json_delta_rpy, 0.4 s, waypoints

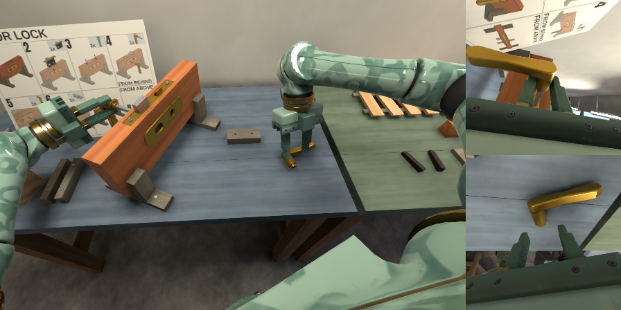R 398 -337 61, -37 5 -93, -9 -100 -1, 48. L 683 51 149, 30 -95 -1, 1 -1 100, 23. Base. Camera 171 -34 494, 53 -28 -80, -46 -89 0

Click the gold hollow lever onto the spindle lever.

{"right": {"position": {"x": 2.9, "y": 2.2, "z": -11.5}, "rotation": {"roll": 0.0, "pitch": 0.0, "yaw": 0.5}, "grip": 0.38}, "left": {"position": {"x": -0.1, "y": 0.1, "z": 0.6}, "rotation": {"roll": -0.1, "pitch": -0.1, "yaw": 0.0}, "grip": 0.00}}
